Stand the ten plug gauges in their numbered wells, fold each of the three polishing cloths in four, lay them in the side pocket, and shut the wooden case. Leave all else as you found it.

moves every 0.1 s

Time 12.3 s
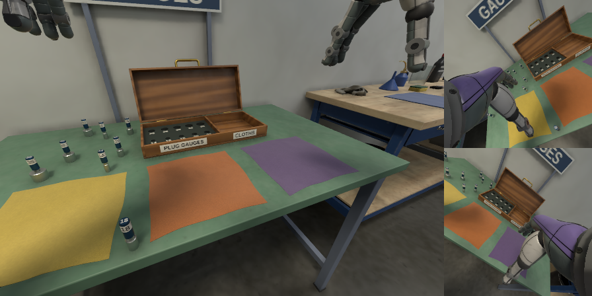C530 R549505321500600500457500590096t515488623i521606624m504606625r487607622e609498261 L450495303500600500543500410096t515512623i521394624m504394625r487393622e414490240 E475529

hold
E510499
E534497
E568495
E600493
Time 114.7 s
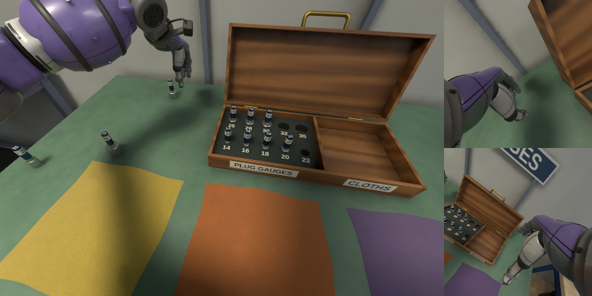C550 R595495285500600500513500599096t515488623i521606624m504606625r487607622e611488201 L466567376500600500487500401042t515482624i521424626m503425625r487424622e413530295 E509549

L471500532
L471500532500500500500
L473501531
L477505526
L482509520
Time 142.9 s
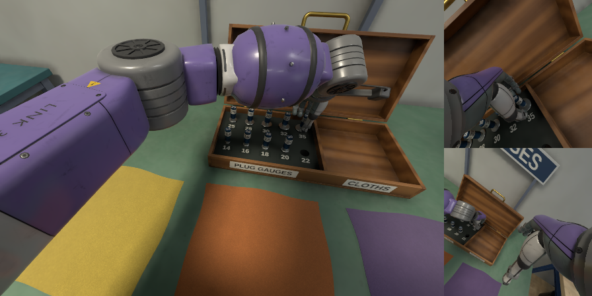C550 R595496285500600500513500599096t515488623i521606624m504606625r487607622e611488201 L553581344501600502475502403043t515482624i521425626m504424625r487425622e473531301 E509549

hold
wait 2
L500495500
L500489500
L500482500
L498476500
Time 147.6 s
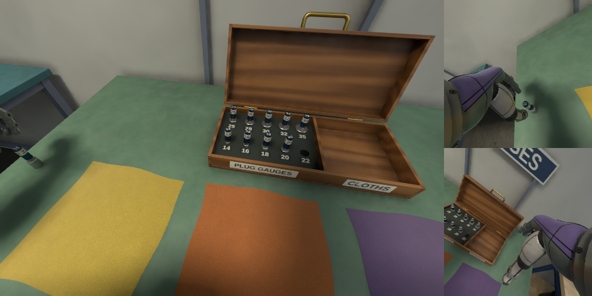C550 R595496285500600500513500599096t515488623i521606624m504606625r487607622e611488201 L376572313500600500516500401043t515482624i521425626m504424625r487424622e372529215 E509549

L498510499
L500505500
L500502500
hold
hold
L501502501
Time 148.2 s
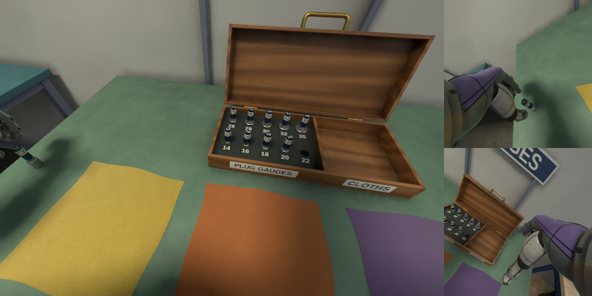C550 R595496285500600500513500599096t515488623i521606624m504606625r487607622e611488201 L376574313500600500516500401043t515482624i521425626m504424625r487424622e372529215 E509549

L501505501
L502509501
L502512501
L502515500
L501516500
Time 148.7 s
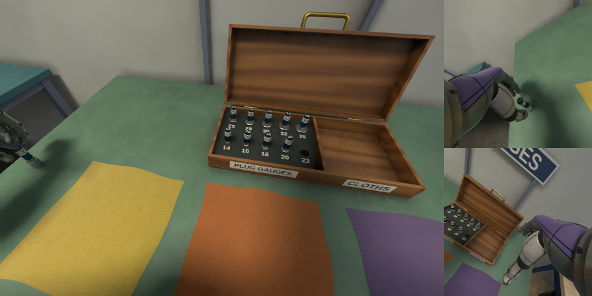C550 R595496285500600500513500599096t515488623i521606624m504606625r487607622e611488201 L377579314500600500516500401043t515482624i521425626m504424625r487424622e372529215 E509549

L500513500
L500510500
L500505500
L500502500
hold
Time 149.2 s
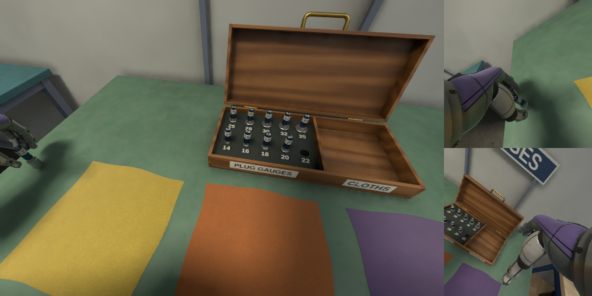C550 R595496285500600500513500599096t515488623i521606624m504606625r487607622e611488201 L377583314500600500516500401043t515482624i521425626m504424625r487424622e372528215 E509549

Lt500497500i500503500m500503500r500503500
Lt500494500i500506500m500505500r500505500
Lm500505500r500505500
Lt500495500i500506500m500505500r500505500
Lt500496500i500506500m500505500r500505500
Lt500496500i500506500m500505500r500505500
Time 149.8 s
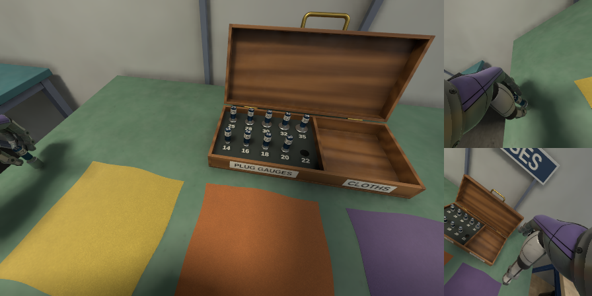C550 R595496285500600500513500599096t515488623i521606624m504606625r487607622e611488201 L377583314500600500516500401028t515475624i521433626m504432625r487432622e372528215 E509549

Lt500496500i500506500m500505500r500505500
Lt500496500i500506500m500505500r500505500
Lt500496500i500506500m500505500r500505500
Lt500496500i500507500m500505500r500505500
Lt500496500i500507500m500505500r500505500
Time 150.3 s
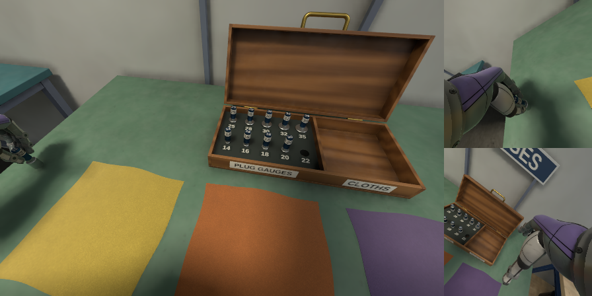C550 R595496285500600500513500599096t515488623i521606624m504606625r487607622e611488201 L377583314500600500516500401014t515470624i521442626m504440625r487440622e372528215 E509549

Li500502499m500505500r500505500
Lt499500500m500506500r500505500
Lm500506500r500505500
Lt500495499i500504499m500501499r500506500
Lt501486496i500507498m501501498
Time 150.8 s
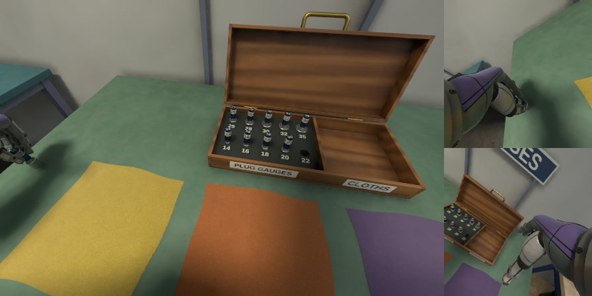C550 R595496285500600500513500599096t515488623i521606624m504606625r487607622e611488201 L377583314500600500516500401011t515470625i521444625m503446626r487448622e372528215 E509549

Lt502481494i500509497m501502497
Lt502484495m501504498
L500500500i499510497m500506498
hold
Li498511496m500506497
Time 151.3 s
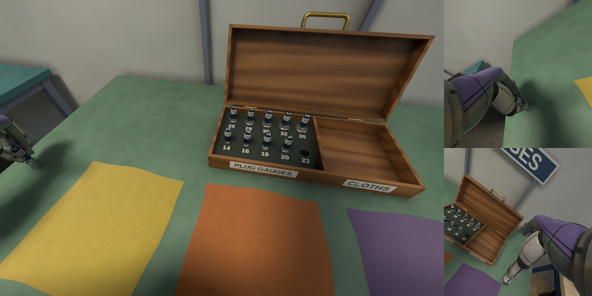C550 R595496285500600500513500599096t515488623i521606624m504606625r487607622e611488201 L377583314500600500516500401007t515466624i522445626m504444626r487450622e372528215 E509549

Lt502485495
hold
L500499500t502484495
L500496500t502483495
L500491500i499511495
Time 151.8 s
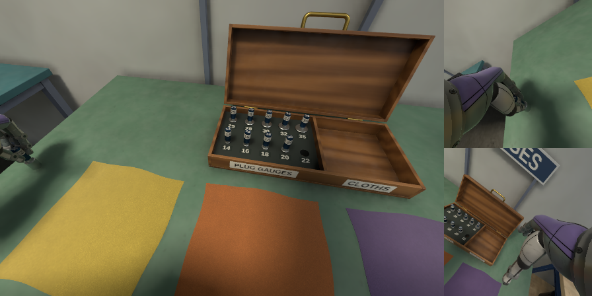C550 R595496285500600500513500599096t515488623i521606624m504606625r487607622e611488201 L377583314500600500516500401007t515467624i521445626m503444625r487450622e372528215 E509549

L500484500i499512495e500503499
L500478500t502483494m501506497e500504499
L500472500t502482494i499513495
L501466500t502481493m501507497
L503462501i499514494
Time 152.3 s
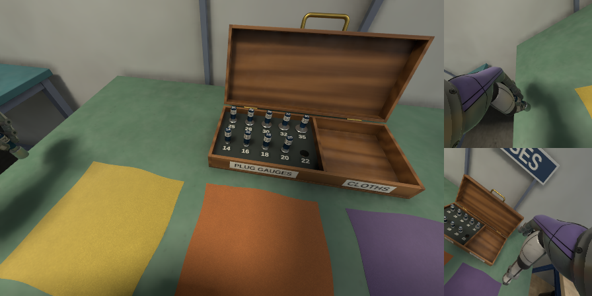C550 R595496285500600500514500599096t515488623i521606624m504606625r487607622e611488201 L377570314500600500516500401007t515466624i521444626m504444625r487450622e372529215 E509549

L508463502
L520473504500501500500
L533486506500502500500
L539495507500503500500e499501518
L541499508499503500500
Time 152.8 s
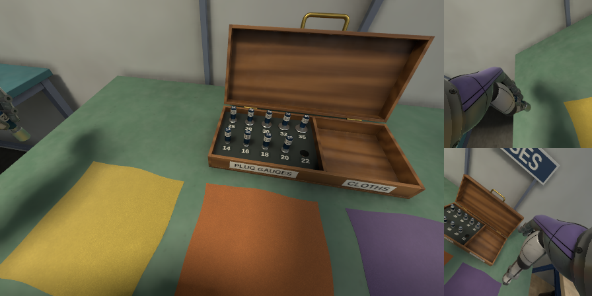C550 R595496285500600500514500599096t515488623i521606624m504606625r487607622e611488201 L387559316500600500514500401007t515466624i521444626m504444626r487450622e371528222 E509549

L541500508500503500500
L540500507500503500500
L540499507500503500500
L541500507500503499500
L541500508500503499500
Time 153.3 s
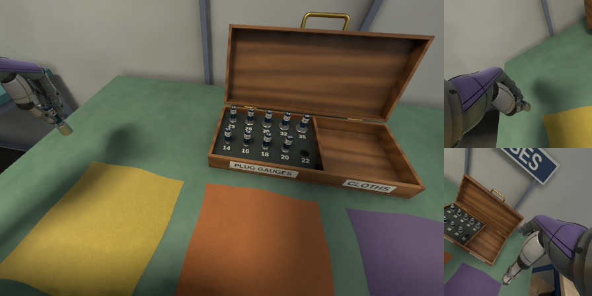C550 R595496285500600500514500599096t515488623i521606624m504606625r487607622e611488201 L411559320500600500508500400007t515466624i521444626m504444626r487450622e371527235 E509549

L541500508500503500500
L540500507500503500500
L541500507500503500500
L541499507500503500500
L542499508500503500500
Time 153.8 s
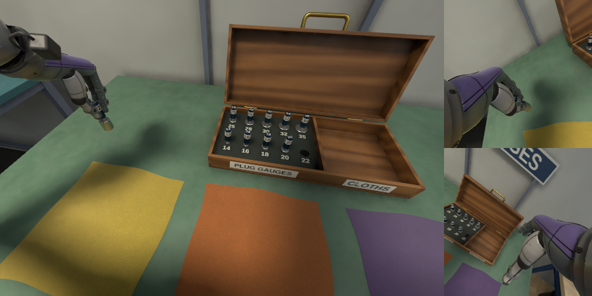C550 R595496285500600500514500599096t515488623i521606624m504606625r487607622e611488201 L433559325500600500503500400007t515466624i521444626m504444626r487450622e376526253 E509549

L541500508501503500500e516496536
L540500507e519494535
L540499506500502500500
L541500505500503500500
L542500502500503500500
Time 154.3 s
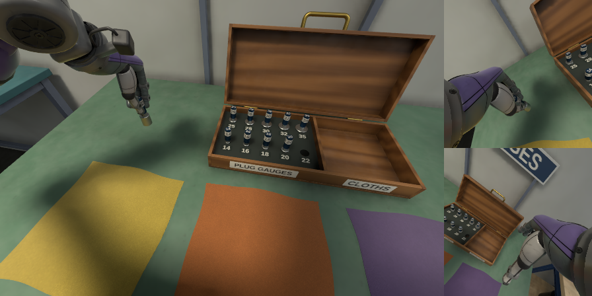C550 R595496285500600500514500599096t515488623i521606624m504606625r487607622e611488201 L455558329500600500498500400007t515466624i521444626m504444626r487450622e386524273 E509549

L542500499500503500500
L541499497500503499500t502482494e527495527
L542500496501503499500e530493526
L540500496501502500500
L541500496500502500500
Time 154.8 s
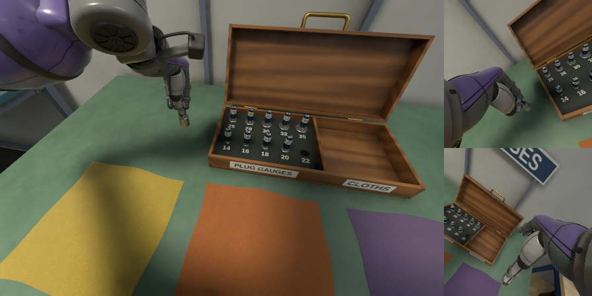C550 R595496285500600500514500599096t515488623i521606624m504606625r487607622e611488201 L477559328500600501493501400007t515466624i521444626m504444625r487450622e401522288 E509549

L542500496500503500500
L542500495500503500500
L541499495500502500500
L541499496500502500500e537493515
L542500496500503500500
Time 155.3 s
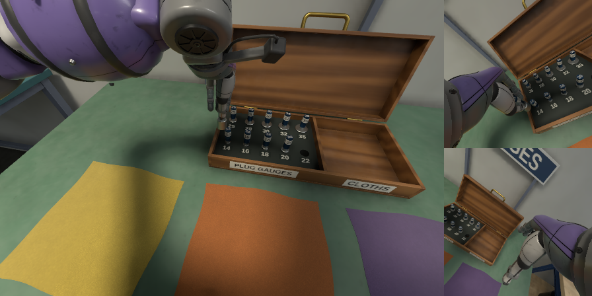C550 R595496285500600500513500599096t515488623i521606624m504606625r487607622e611488201 L497559326500600500490500401007t515466624i521444626m504444625r487450622e421521299 E509549

L541500496501503499500
L541501495
L541499495500502500500
L541499496500503500500e539496505
L541499496501503500500e539495502
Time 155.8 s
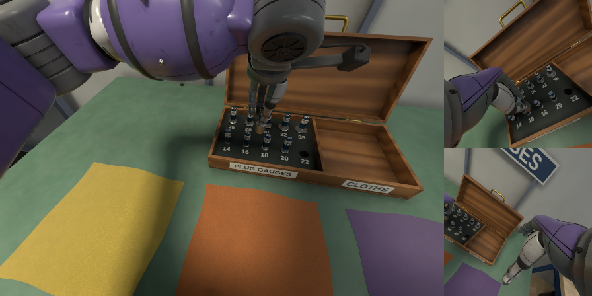C550 R595496285500600500514500599096t515488623i521606624m504606625r487607622e611488201 L521559324500600500484500401007t515466624i521444626m504444625r487450622e442519304 E509549

L541499495501503500500e540496500
L542498496e538497498
L541502496500502499500e539499496
L539502496500503499500
L533512496
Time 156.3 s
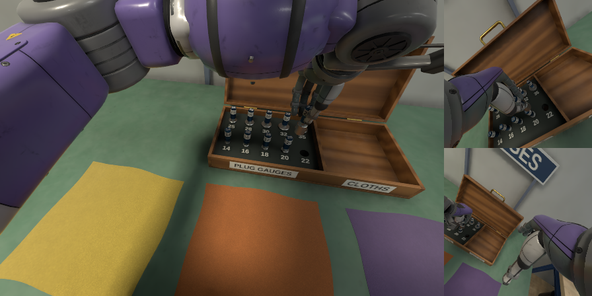C550 R595496285500600500513500599096t515488623i521606624m504606625r487607622e611488201 L541559322500600501481501402007t515466624i521444626m504444625r487450622e463518303 E509549

L524524497
L512527499
L504527500
L500521500
L499515499
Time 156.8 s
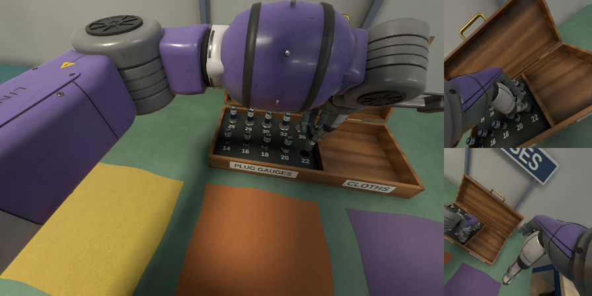C550 R595496285500600500513500599096t515488623i521606624m504606625r487607622e611488201 L550572322500600501479501402007t515466624i521444626m504444625r487450622e469526302 E509549

L499509500
hold
L500500500
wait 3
L500500500
L501501500
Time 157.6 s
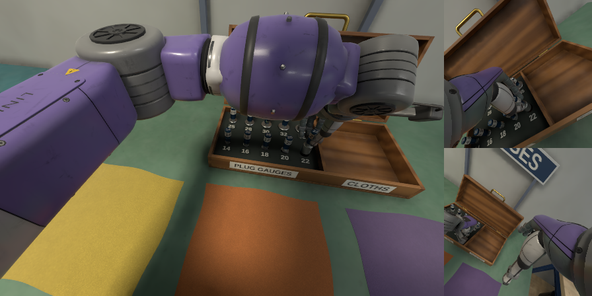C550 R595496285500600500513500599096t515488623i521606624m504606625r487607622e611488201 L550575321500600501479501402007t515466624i521444626m504444625r487450622e469527302 E509549

L501503500t501482494i499515494
L500503500
L500504500
L500505500
L500505500e502499500
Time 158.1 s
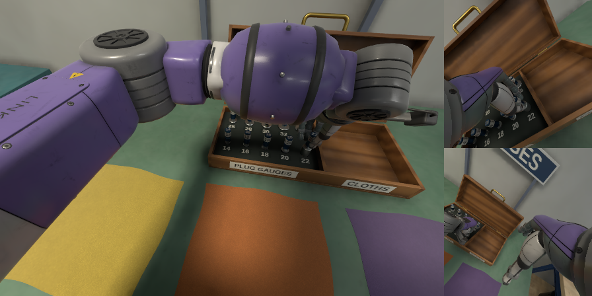C550 R595496285500600500513500599096t515488623i521606624m504606625r487607622e611488201 L550577321500600501479501402007t515466624i520445626m504444625r487450622e469529302 E509549

L500505500
L500505500
L500504500
L500505500
L500505500
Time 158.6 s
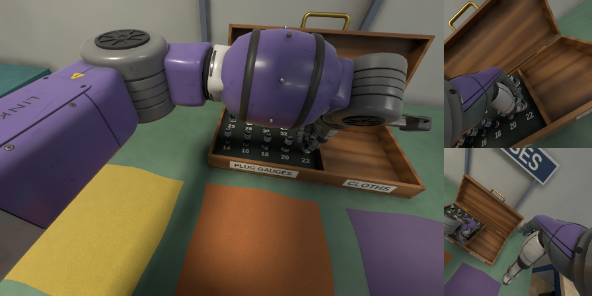C550 R595496285500600500513500599096t515488623i521606624m504606625r487607622e611488201 L550579321500600501479501402007t515466624i520445626m504444625r487450622e469529302 E509549

L500505500
L500505500
L500505500
L500505500
L500504500
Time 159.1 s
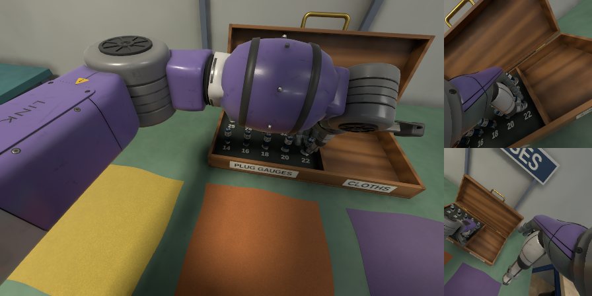C550 R595496285500600500513500599096t515488623i521606624m504606625r487607622e611488201 L550582322500600501479501402007t515466624i520445626m504444625r487450622e469531302 E509549

hold
L500500500
hold
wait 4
L500500499t501490497i500509497m500503499
Lt500499500i500501500m500501500
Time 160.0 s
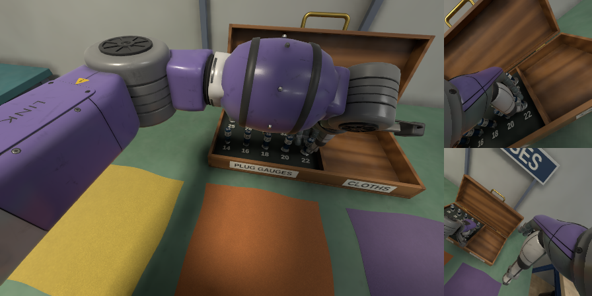C550 R595496285500600500513500599096t515488623i521606624m504606625r487607622e611488201 L550581321500600501479501402007t515466624i520444626m504444626r487450622e469531302 E509549

Lt500501500i500499500m500499500r500499500
Lt500502500i499499500m500498500r500498500
Li499498499m500498499r500497500
Lt500502500i500498500m500498500r500496500
Lt500507500i500489500m501491500r500493499
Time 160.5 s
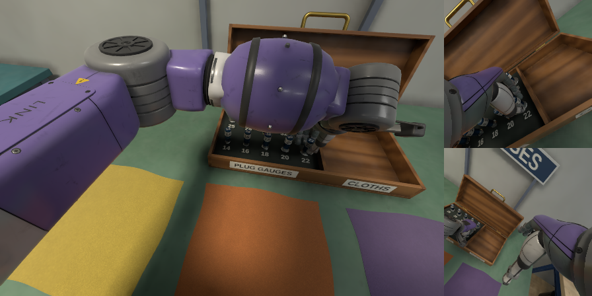C550 R595496285500600500513500599096t515488623i521606624m504606625r487607622e611488201 L550581321500600501479501402013t515469625i520442626m503441625r487447622e469531302 E509549

Lt500511500i501486500m501487500r500481500
Lt500515500i501483500m500485500r500479500
Li501487500m500487500
Lr500489500
hold
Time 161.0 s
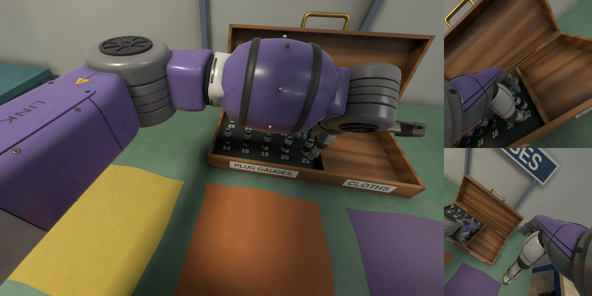C550 R595496285500600500513500599096t515488623i521606624m504606625r487607622e611488201 L550581321500600501479501402049t515485625i521421626m504422626r487424621e469531302 E509549

hold
hold
hold
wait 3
L500495500
L500489500
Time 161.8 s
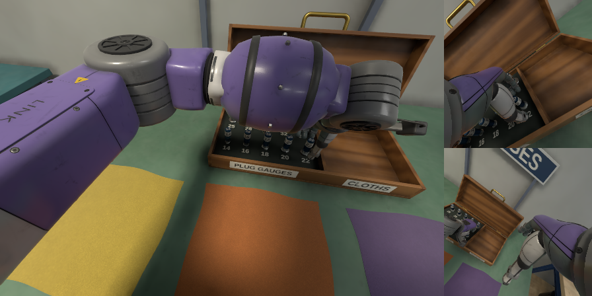C550 R595496285500600500513500599096t515488623i521606624m504606625r487607622e611488201 L550580321500600501479501402051t515486625i521421626m504421626r487420621e469530302 E509549

L500482501
L499475501
L495469501500499501500
L489465502
L476473503500499500500e478483504
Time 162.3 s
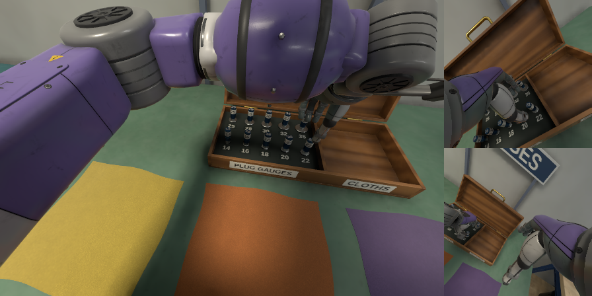C550 R595496285500600500513500599096t515488623i521606624m504606625r487607622e611488201 L547565322500600501480501402051t515486625i521420626m504421626r487420621e467524302 E509549

L463485505500499500500
L456493506499499500500
L455496505499499500500
L455497505
L455497506500499501500e457498498
